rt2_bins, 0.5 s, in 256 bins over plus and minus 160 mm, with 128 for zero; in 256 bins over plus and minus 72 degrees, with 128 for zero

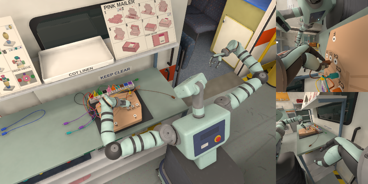R 432 -361 199, -51 57 -64, 74 67 0, 16, tips 13 19 104, 13 59 105, 5 37 62. L 474 320 96, 48 -31 -82, 45 89 -7, 2, tips 13 -30 105, 13 -50 105, 6 -38 52. Base. Camera -224 565 1096, 58 -28 -76, -44 -90 -2

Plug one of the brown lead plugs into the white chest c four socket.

0 128 128 128 128 128 128 203 128 128 128 128 128 128 128 128 128 127 127 119 132 123 128 255 128 128 128 128 128 128 128 128 128 128 128 128
